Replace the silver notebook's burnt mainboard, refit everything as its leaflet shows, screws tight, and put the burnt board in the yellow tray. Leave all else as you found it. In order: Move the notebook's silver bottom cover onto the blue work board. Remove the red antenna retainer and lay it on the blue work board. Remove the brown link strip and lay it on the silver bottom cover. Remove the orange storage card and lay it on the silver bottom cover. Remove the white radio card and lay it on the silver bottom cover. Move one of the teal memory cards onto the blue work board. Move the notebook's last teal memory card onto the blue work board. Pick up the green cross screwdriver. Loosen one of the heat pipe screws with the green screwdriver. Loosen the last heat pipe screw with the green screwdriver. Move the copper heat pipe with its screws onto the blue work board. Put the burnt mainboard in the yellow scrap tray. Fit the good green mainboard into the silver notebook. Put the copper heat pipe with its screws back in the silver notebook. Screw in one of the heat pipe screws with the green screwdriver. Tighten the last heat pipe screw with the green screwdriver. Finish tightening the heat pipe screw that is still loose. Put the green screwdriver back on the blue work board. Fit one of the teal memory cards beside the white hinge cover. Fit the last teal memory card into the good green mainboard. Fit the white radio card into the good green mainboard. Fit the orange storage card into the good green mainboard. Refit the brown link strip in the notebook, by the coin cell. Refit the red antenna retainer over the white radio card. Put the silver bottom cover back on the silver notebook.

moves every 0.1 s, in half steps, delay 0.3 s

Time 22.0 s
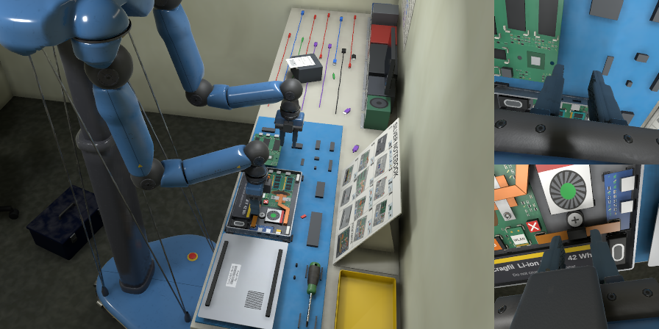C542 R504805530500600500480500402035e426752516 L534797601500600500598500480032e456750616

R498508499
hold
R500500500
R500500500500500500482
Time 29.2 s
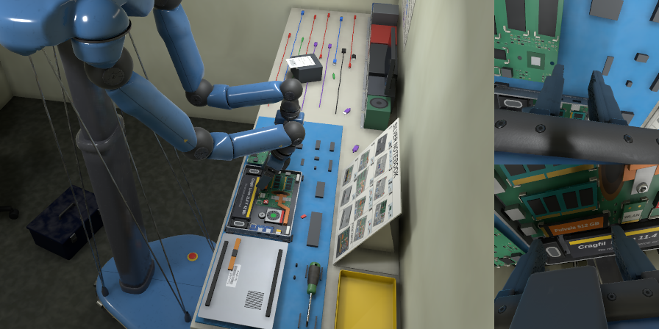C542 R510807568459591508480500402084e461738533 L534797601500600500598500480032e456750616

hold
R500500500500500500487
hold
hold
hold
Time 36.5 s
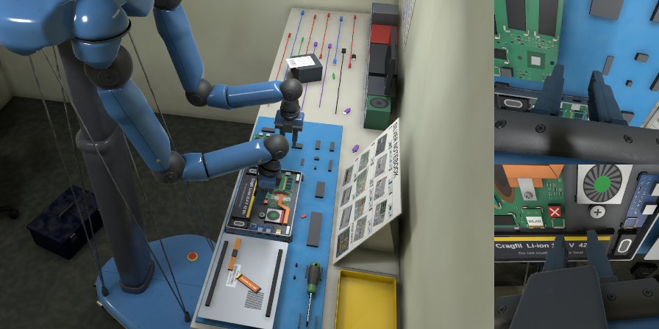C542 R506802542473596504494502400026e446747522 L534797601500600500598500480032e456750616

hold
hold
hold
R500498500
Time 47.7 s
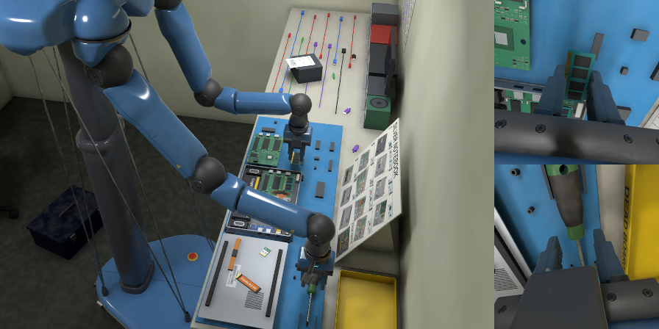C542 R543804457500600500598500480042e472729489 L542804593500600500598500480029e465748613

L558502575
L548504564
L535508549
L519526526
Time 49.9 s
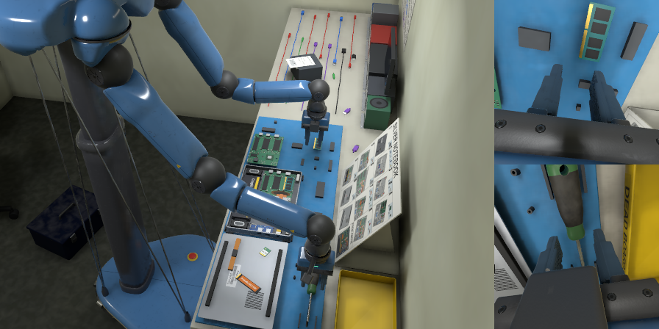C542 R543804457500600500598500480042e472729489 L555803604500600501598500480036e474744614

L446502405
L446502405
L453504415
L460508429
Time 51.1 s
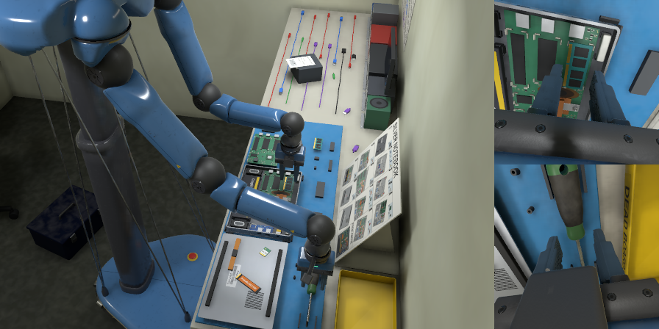C542 R543804457500600500598500480042e472729489 L533804565500600500598500480036e463747605

L500530500
L500522500
L497514501
L498506499
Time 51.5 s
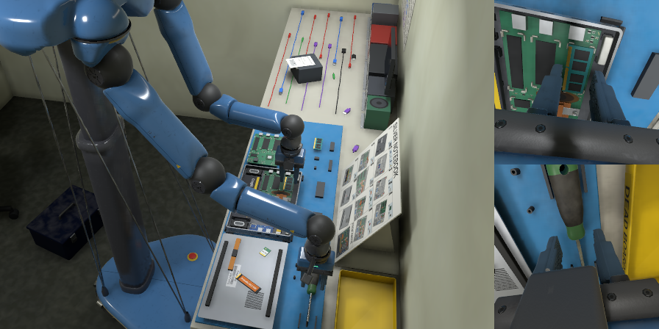C542 R543804457500600500598500480042e472729489 L533807565500600500598500480036e464747605

L500502500
hold
hold
L500500500500500500485
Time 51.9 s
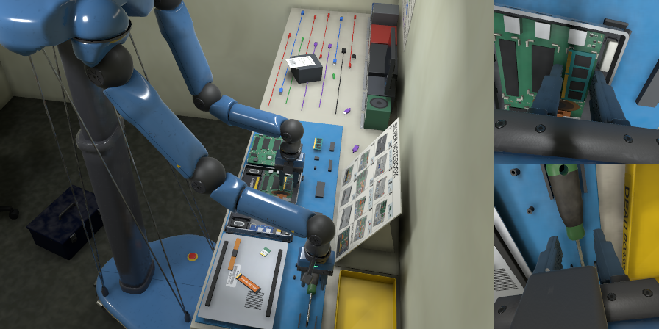C542 R543804457500600500598500480042e472729489 L532811565500600500598500480036e464747605

hold
hold
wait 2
L500498500
hold
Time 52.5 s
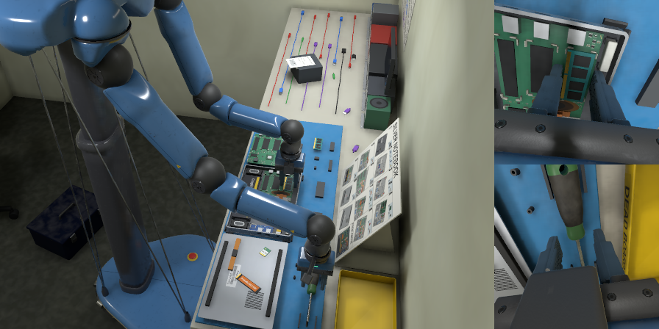C542 R543804457500600500598500480042e472729489 L533811565500600500598500480030e464747605

hold
hold
hold
L499496502
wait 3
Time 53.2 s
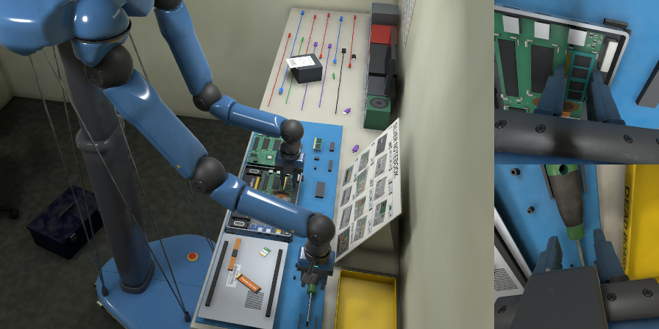C542 R543804457500600500598500480042e472729489 L533811565500600500598500480029e464747605

L500498500
L500494500
L500490500
L500488500
L500480500
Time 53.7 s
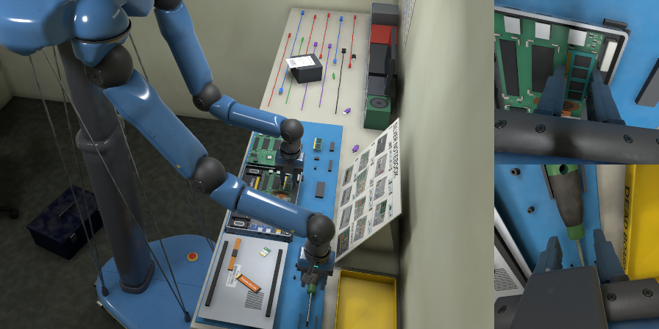C542 R543804457500600500598500480042e472729489 L533810565500600500598500480029e463747605

L502472505
L518478523
L537488545
L553494562
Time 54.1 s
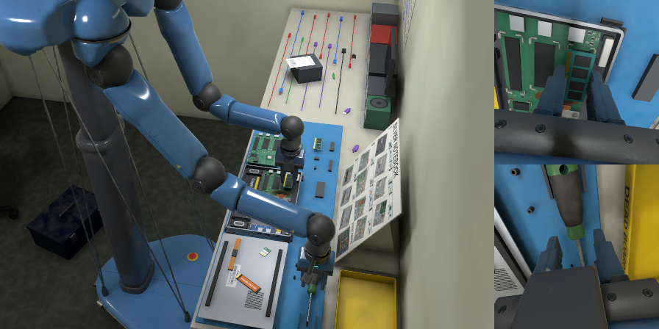C542 R543804457500600500598500480042e472729489 L533807565500600500598500480029e463747605

L561496574
L564496577
L562496576
L562498576
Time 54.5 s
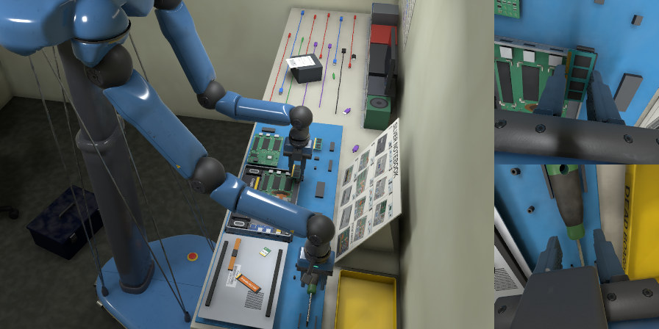C542 R543804457500600500598500480042e472729489 L542804576500600500598500480029e467746606

L562498576
L565498575
L563500575
L562502576
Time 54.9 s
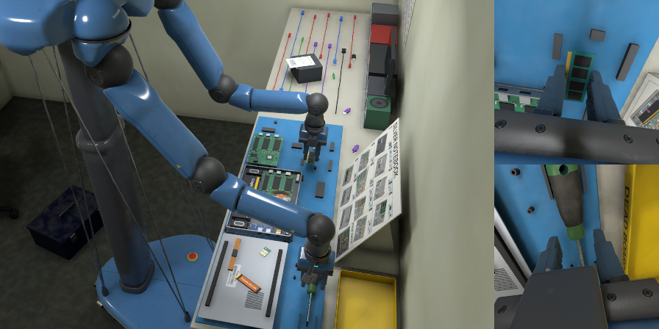C542 R543804457500600500598500480042e472729489 L556804593500600500598500480029e477743610

L561504574
L553504563
L539506549
L522522525
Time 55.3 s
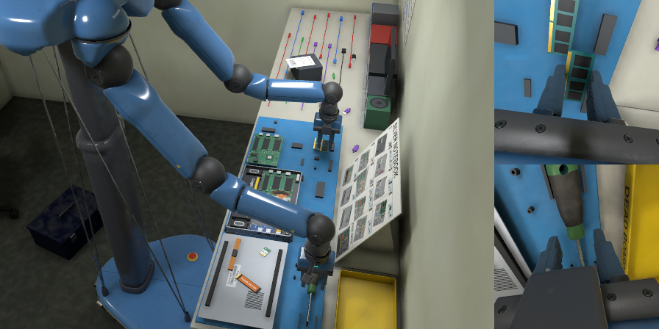C542 R543804457500600500598500480042e472729489 L571805611499600500598501480029e493733617

L506536507
L500530500
L501514498
hold
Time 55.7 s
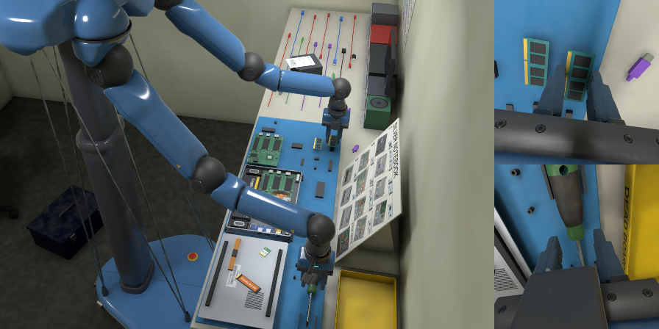C542 R543804457500600500598500480042e472729489 L577808618499600500598501480029e500727619

hold
hold
R498526499500502500500 L499500502500500500515
R496550498 L500500500500500500507
R496544500
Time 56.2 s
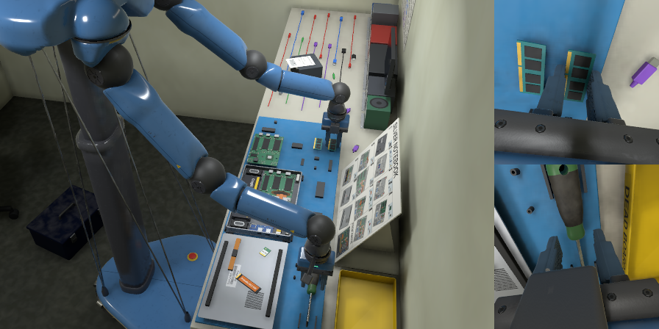C542 R543804457500600500598500480042e472729489 L577812618500600500598500480029e502725619

R498524499
R500512500
R500506500
hold
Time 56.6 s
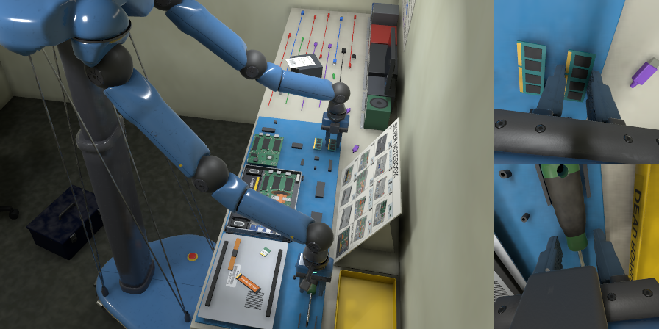C542 R543812457500600500598500480042e474727488 L577812618500600500598500480033e502725619

hold
R498500499500500500476
hold
hold
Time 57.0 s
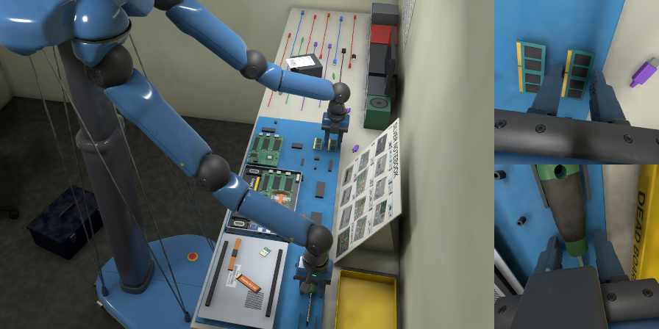C542 R543813457500600500598500480042e475725488 L577812618500600500598500480036e502725619

hold
hold
hold
hold
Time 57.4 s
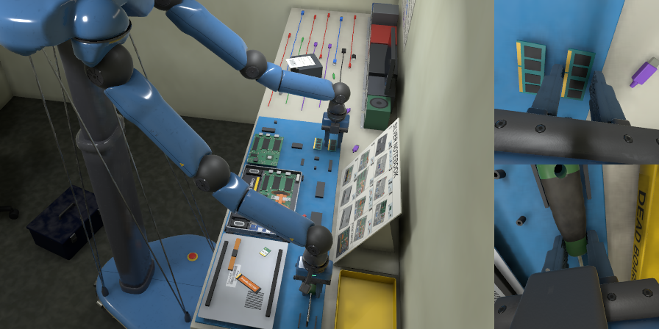C542 R543814457500600500598500480027e475725488 L577812618500600500598500480036e502725619

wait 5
R497492501e500498500 L497494501
R497480501e500484500 L497482501e497486501
R500468500e500468500 L500468500e500470500
R500462500e503462499 L500464500e500464500
R500470500e501470498 L497472501e500472500
hold
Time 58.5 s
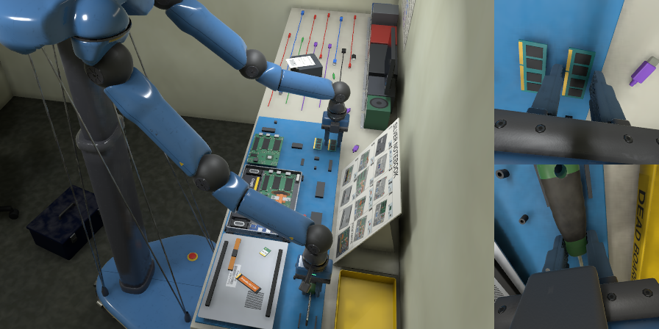C542 R543811457500600500598500480027e475722488 L577809618500600500598500480036e502722619

hold
hold
hold
hold
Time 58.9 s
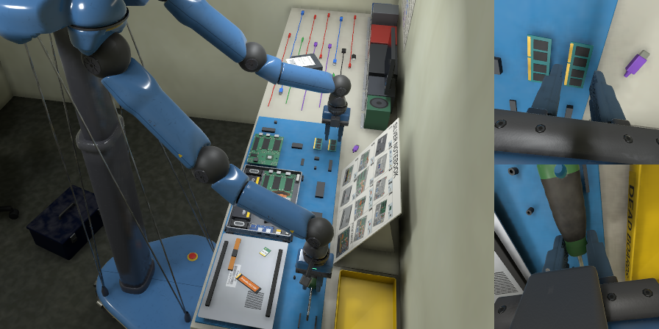C542 R543806457500600500598500480027e475718488 L576804618500600500598500480036e502718619

R490484526512500499500 L480488471490500502514
R479470556522500495500 L460476442481500503500
R468464576527500495500 L446468425479500503500
R463462586528500495500 L439460415476500504500
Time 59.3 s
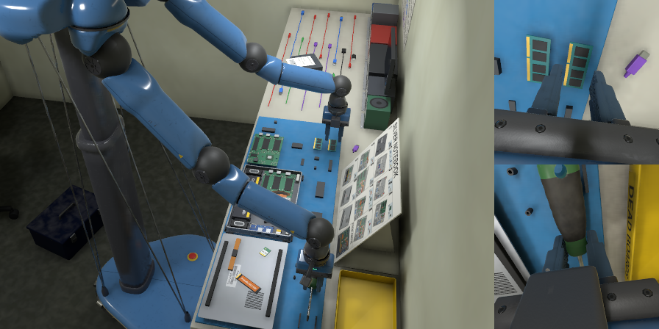C542 R543806457500600500598500480027e475719488 L577805618500600500598500480036e502718619

R462464593528500495500 L437456412476500504500
R463468595527498495500 L437458410478500505500
R463470595528498495500 L439458411477500507500
R463470595528500495500 L439456411475500506500
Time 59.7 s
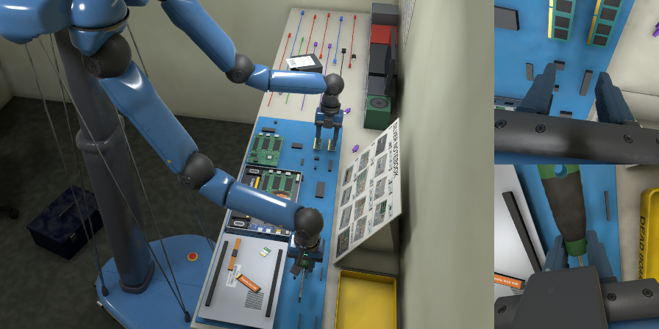C542 R537799472504598518598500479027e463730494 L566798603498599485598499480050e489729617

R463470595528500495500 L437454410475500506500
R463470595528500495500 L437452412475500506500
R462470595528500495500 L437450412476500504500
R462470593528500495500 L437452410476500504500
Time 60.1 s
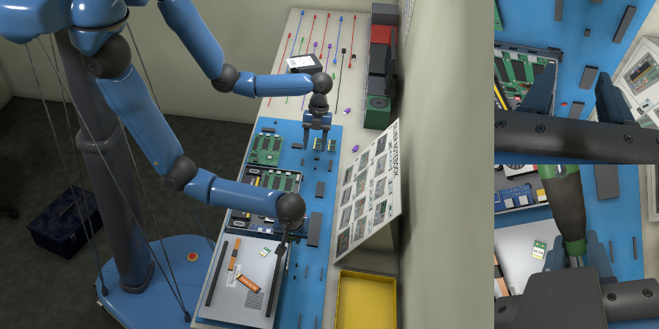C542 R529792492508593537598500480027e450738501 L553789584494595469598499480050e477735614

R468474580529498494500 L439452411475500506500
R476480562527498495500 L438452413475500506500
R489488534517500497500 L438450413476502504500
R497496512 L442452414478502505500
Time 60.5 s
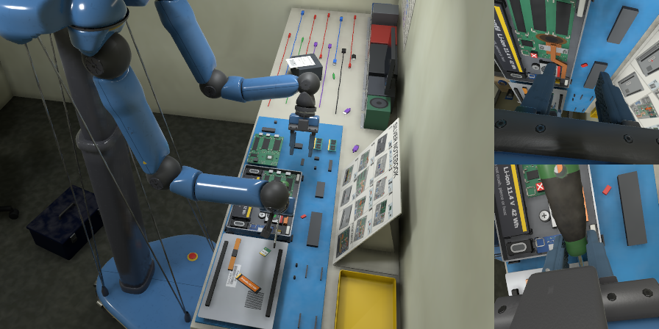C542 R521786513511583555598500480027e439742507 L540778564491588453598499481050e468739612

L450458427477500507500
L462466443478500505500
L479480469485500504500
L493492490493500501500
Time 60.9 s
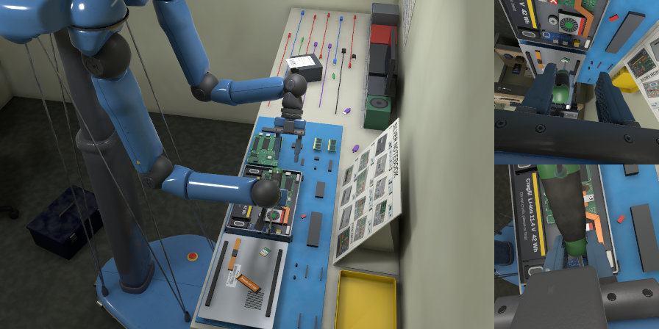C542 R518783521513575565598500480027e434743508 L526768546488578439598499480050e462741610

R500498500
hold
hold
hold
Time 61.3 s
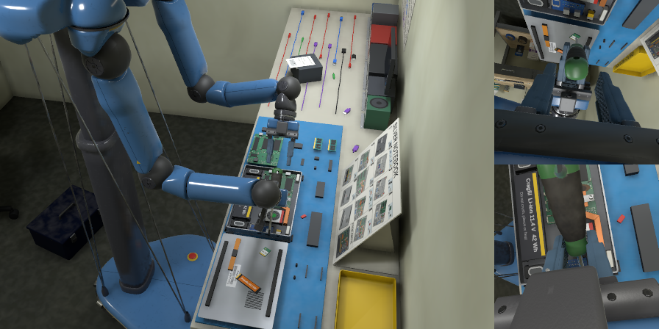C542 R518783521513575565598500480027e434743508 L521763538486571431598500480050e459742610

L500500500
L500502500
hold
hold
hold
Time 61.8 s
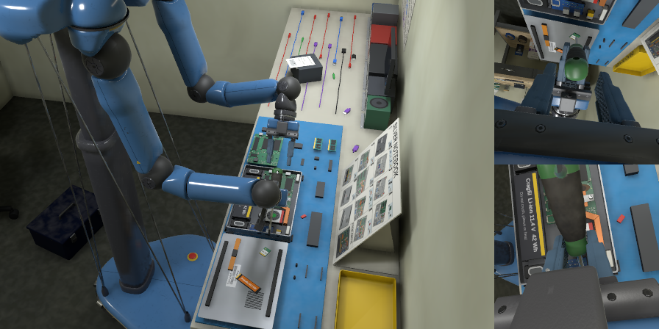C542 R518783521513575565598500480027e434743508 L521763538486571431598500480050e459742610

L493526473497500501500
L487552446
L485558441
L489550447498500499500
L491538461
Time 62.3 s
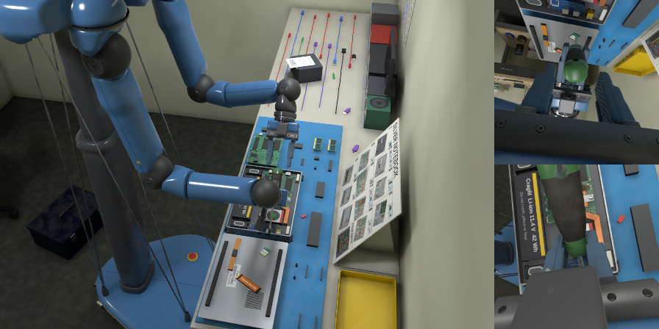C542 R518783521513575565598500480027e434743508 L521766536486570430598500480050e459742610

L496522476
L498510490
hold
hold
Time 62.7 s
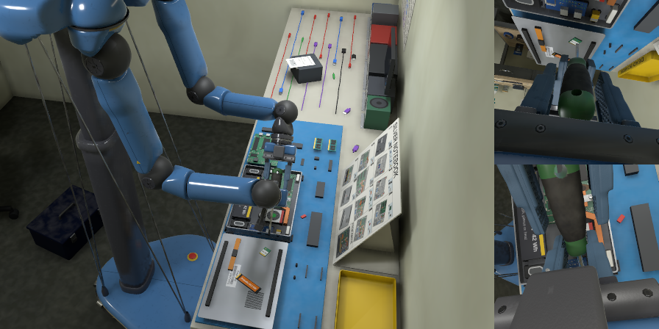C542 R518783521513575565598500480027e434743508 L518777524486569430598500480050e459742607

L498500499500500500474
hold
hold
hold
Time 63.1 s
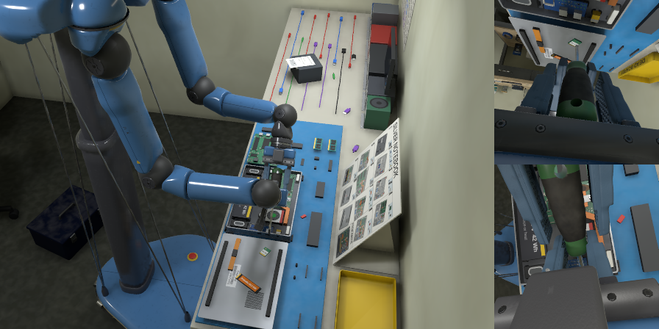C542 R518783521513575565598500480027e434743508 L518778523486569429598500480050e459742607

hold
hold
hold
hold
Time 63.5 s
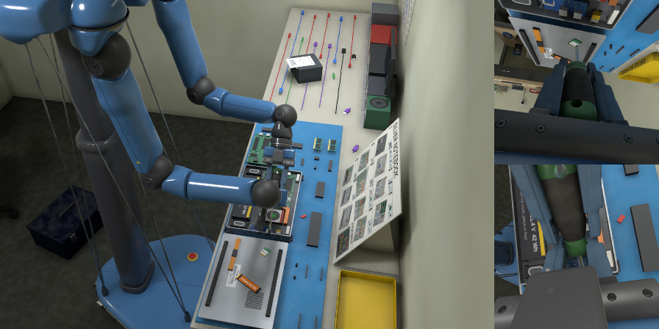C542 R518783521513575565598500480027e434743508 L518778523486569429598500480033e459742606

R500500500500500500517
hold
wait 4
R496488489
R493466473
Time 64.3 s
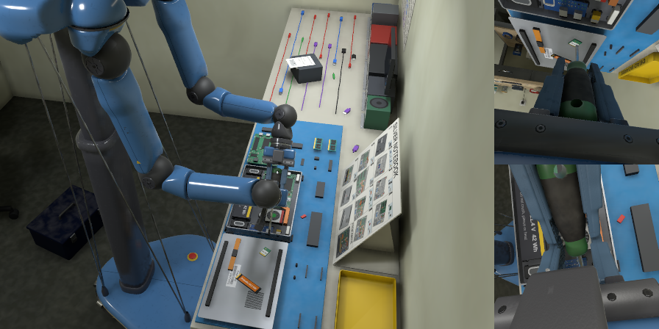C542 R518783521513575565598500480042e434743508 L518778523486569430598500480033e459742606

R487468457490500502500
R477492448471500506500 L500498500
R469514442456500509500 L500498504503506493500
R461530436454500510500 L501498513512518479500
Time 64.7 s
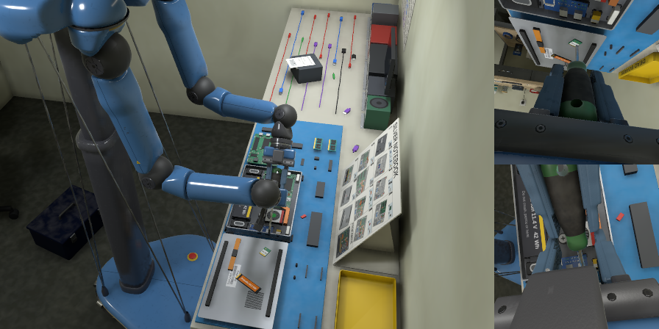C542 R517780518513575565598500480044e435743508 L518778523486569430598500480033e459742606

R456538432454500510500 L499498522516528470500
R456544432454500510500 L499496526518532471500
R461542436451498511500 L499494526518534471500
R467534446451498511500 L501494527518534471500
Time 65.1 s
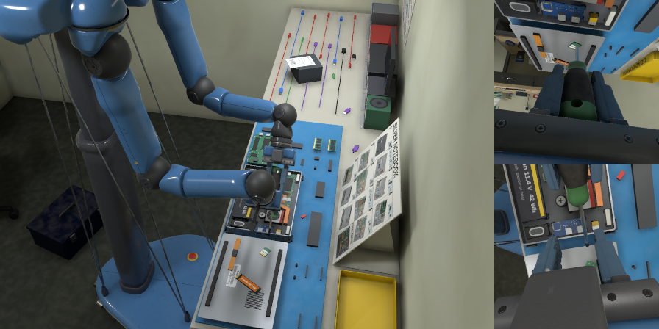C542 R510783504508592538598500480044e431744509 L518778525487575435595491471033e459741606

R479522464462500507500 L501494527519534473500
R490510484481500503500 L501492527520536476500
L500492529519536478500
L501492527518536480500
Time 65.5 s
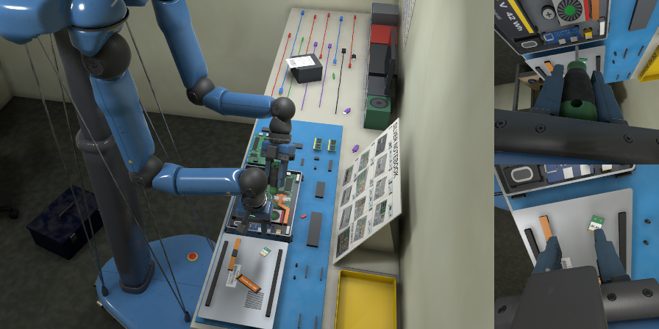C542 R502791491501600505598500480044e426745512 L518777531490585449581477446033e459741605

L499494526520538480500
L498494528521540483500
L498494528521540483500
L500494529520538485500
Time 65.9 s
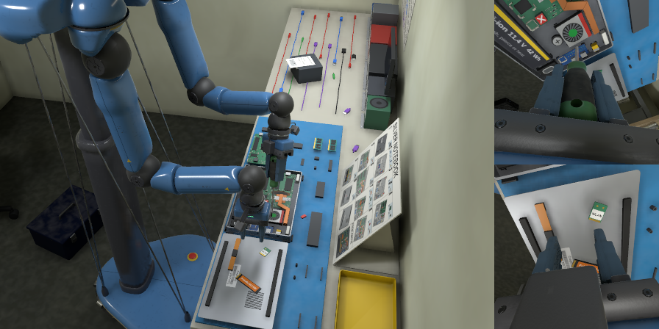C542 R501792490500600500598500480044e425745512 L519776537493593464558475423033e460741603

L500496529521540488500
L500498529522540490500
L501502527522540490500
L499504522521540492500
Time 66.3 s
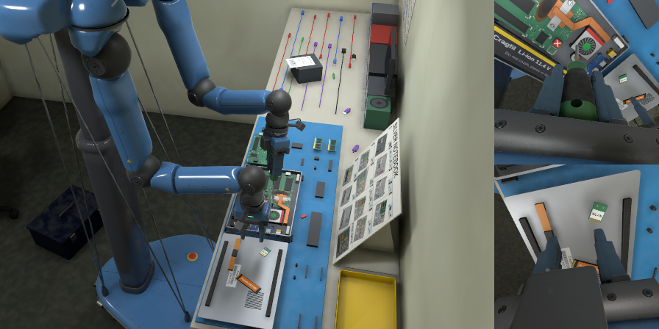C542 R501792490500600500598500480044e425745512 L518775543496598481529483406033e460740601

L499504513518532495500
L499502506
hold
L500500500500500500500
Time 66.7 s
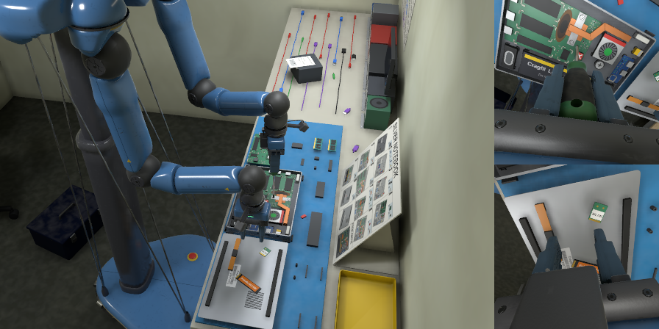C542 R501792490500600500598500480044e425745512 L518775548500600498498498400033e461740599

hold
hold
L500504500
L500508500
L499512502
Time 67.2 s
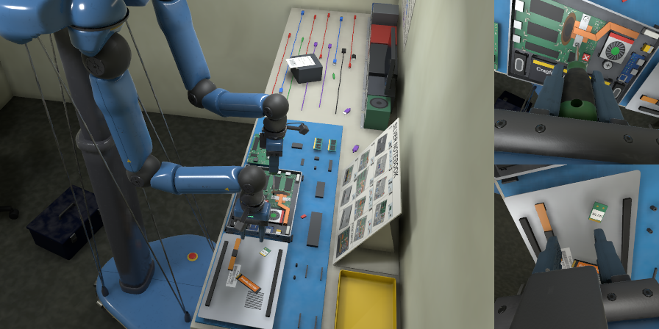C542 R501792490500600500598500480044e425745512 L518776549500600500495500400033e461739599

L499512502500492500500
L500508500500450500500
L501508498500406500500
L501508498500386500500
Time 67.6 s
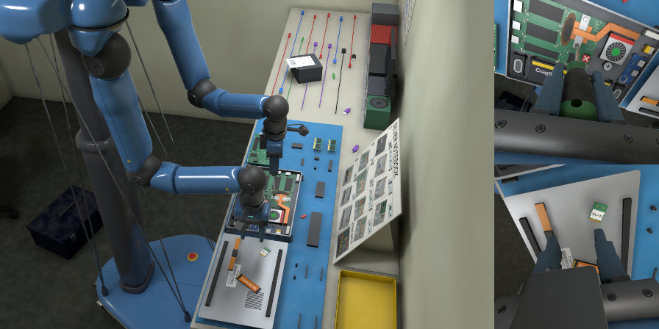C542 R501792490500600500598500480044e425745512 L518777549500600500495500400033e461740599

L503508499500382500500
L503508499500380500500
L503508499501380498500
L502508501501380498500
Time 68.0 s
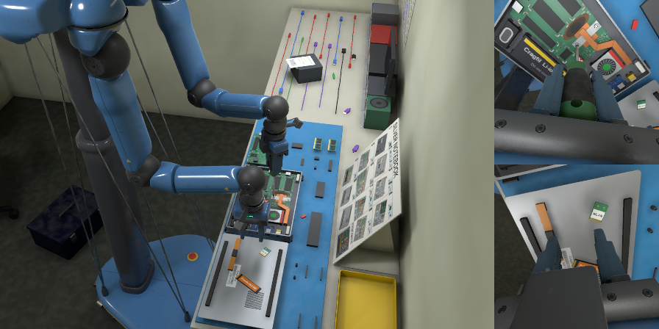C542 R501792490500600500598500480044e425745512 L518777548500600500551500414033e461739599

L502506501500380500500
L502506501500380500500
L502506501502380501500
L502506501502382501500
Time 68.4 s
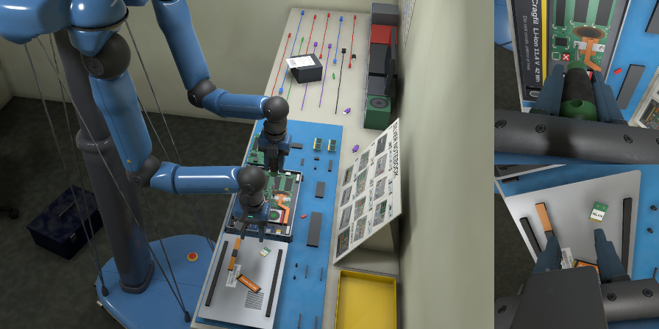C542 R501792490500600500598500480044e425745512 L519778548500600500600500497033e461739599

L501506503500382500500
L501506503500382500500
L501506503500380500500
L501506503500380500500
